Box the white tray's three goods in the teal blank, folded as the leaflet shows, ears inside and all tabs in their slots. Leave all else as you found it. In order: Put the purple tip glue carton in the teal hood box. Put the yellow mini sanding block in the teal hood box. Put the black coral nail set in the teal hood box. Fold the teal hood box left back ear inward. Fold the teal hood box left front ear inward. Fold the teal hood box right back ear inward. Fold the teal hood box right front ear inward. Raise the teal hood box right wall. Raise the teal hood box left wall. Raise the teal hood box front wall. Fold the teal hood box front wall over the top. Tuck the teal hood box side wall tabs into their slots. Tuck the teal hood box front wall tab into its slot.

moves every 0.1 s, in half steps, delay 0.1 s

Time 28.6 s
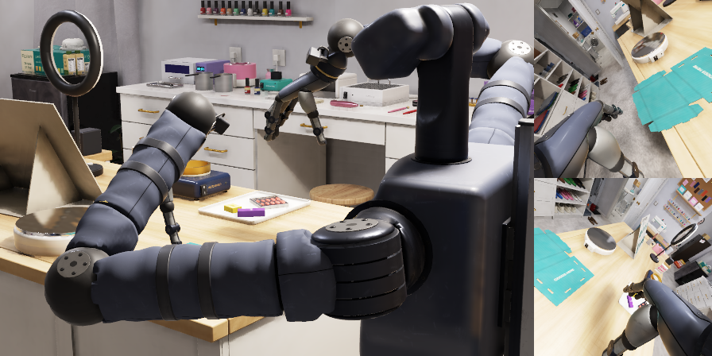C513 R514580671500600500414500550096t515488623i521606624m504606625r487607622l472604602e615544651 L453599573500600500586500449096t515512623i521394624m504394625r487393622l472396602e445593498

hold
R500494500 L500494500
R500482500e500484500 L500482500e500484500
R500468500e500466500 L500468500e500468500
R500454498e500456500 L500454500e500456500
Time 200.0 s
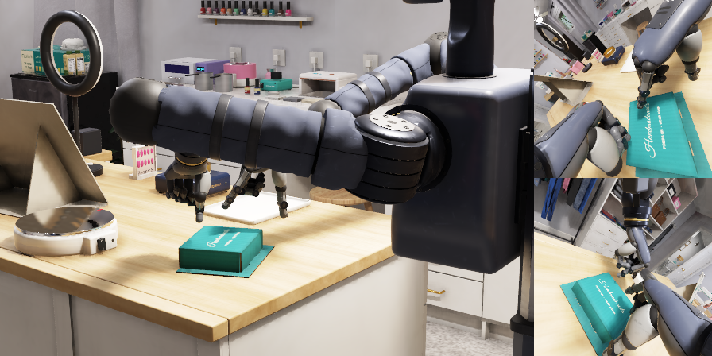C513 R495610663486599498403486479072t515488623i515606624m506543574r490541566l478539560e593538703 L470611638500600501533501406000t521456580i518454624m506457574r490460566l478461560e459544538

R510478570505496470500e502480494 L536484423498458500500
R507484544503496482500 L536484423498458500500
L534484425498460498500
R502500500 L524488451498474500500
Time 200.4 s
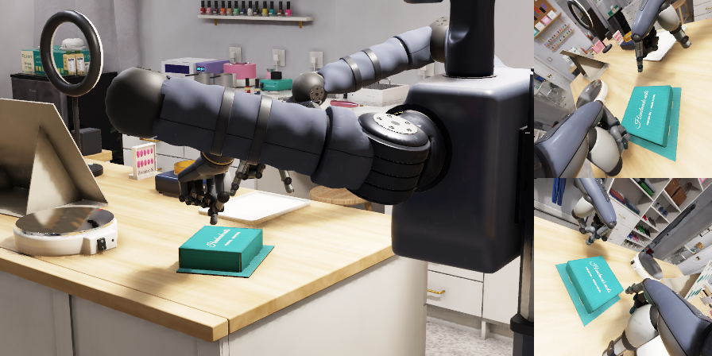C513 R497606674499600500403499477072t515487623i515606624m506543574r490541566l478539560e594536702 L478607621500600501560501420000t521456580i517454624m506457574r490460566l478461560e460541528

R502500498500500498500 L509496482498490500500
hold
hold
hold
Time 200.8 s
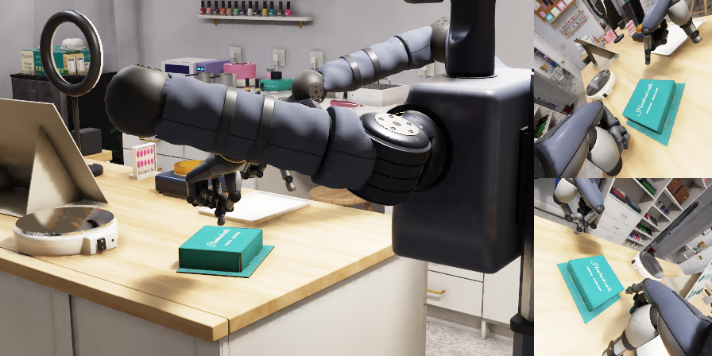C513 R497607674500600500403500477072t515487623i515606624m506543574r490541566l478539560e594536702 L479607619500600500564500423000t521456580i517454624m506457574r490460566l478461560e461541528

hold
L502498498
R500500498
L502500500
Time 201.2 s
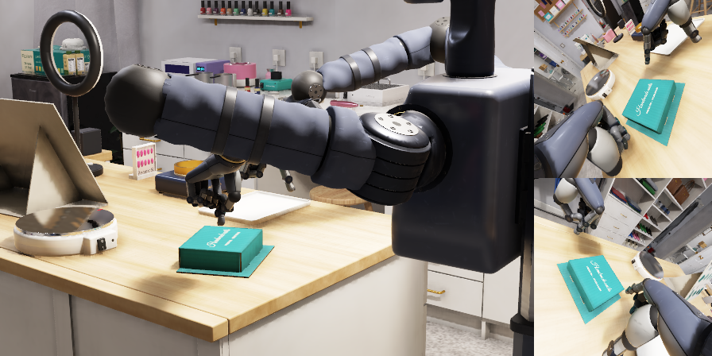C513 R497606673500600500403500477072t515487623i515606624m506543574r490541566l478539560e594536702 L479606619500600500564500423000t521456580i517454624m506457574r490460566l478461560e461540528

hold
hold
hold
Lt500499506i499491503m500500503
Lt498506526i498477504m499497519r500502511l500501504
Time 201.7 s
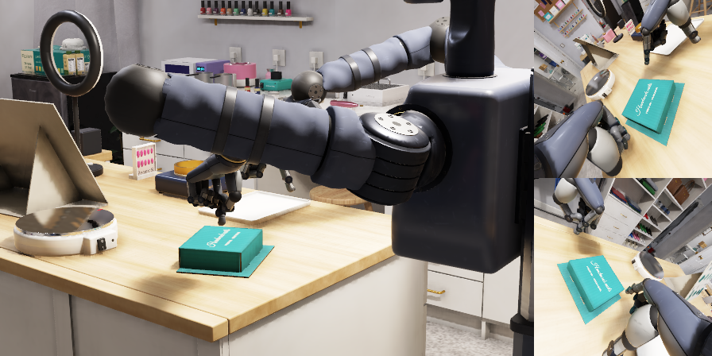C513 R497606673500600500403500477072t515487623i515606624m506543574r490541566l478539560e594536702 L479607619500600500564500423000t521456584i517449625m506457577r490460567l478461560e461540528

Lt496529542i499457503m498476541r499491538l501502523
Lt495552534i502456500m498453543r498462553l497479545
Lt496546516i503467497m499443528r498436539l493442539
Lt498528500i502480496m500468510r499445515l493439517
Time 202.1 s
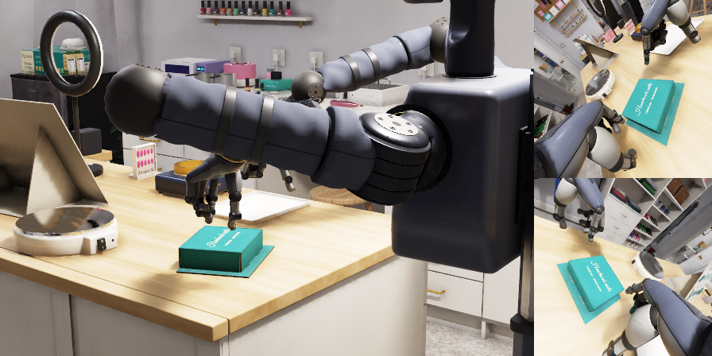C513 R497606673500600500403500477072t515487623i515606624m506543574r490541566l478539560e594536702 L479607619500600500564500423078t516502625i518405627m504412625r488424622l474438607e461540528

Lt499511498i503489497m500482500l497459496
Lm500493499r500490498l500484494
Lm500494499l501494497
Lr500498500
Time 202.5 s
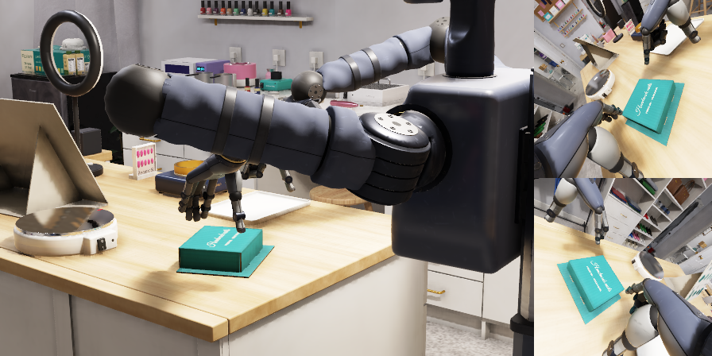C513 R497606673500600500403500477072t515487623i515606624m506543574r490541566l478539560e594536702 L479607619500600500564500423096t515512623i521395624m504394625r488394621l472397603e461540528

hold
hold
hold
hold
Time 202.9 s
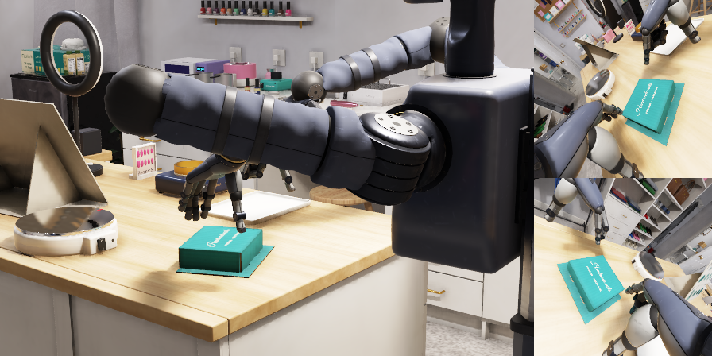C513 R497606673500600500403500477072t515487623i515606624m506543574r490541566l478539560e594536702 L479607619500600500564500423096t515512623i521394624m504394625r488393622l472396602e461540528

hold
hold
hold
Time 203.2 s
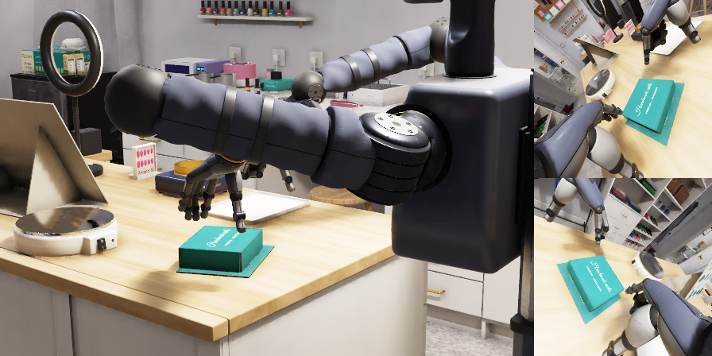C513 R497606673500600500403500477072t515487623i515606624m506543574r490541566l478539560e594536702 L479607619500600500564500423096t515512623i521394624m504394625r488393622l472396602e461540528

hold
hold
hold
hold
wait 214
done
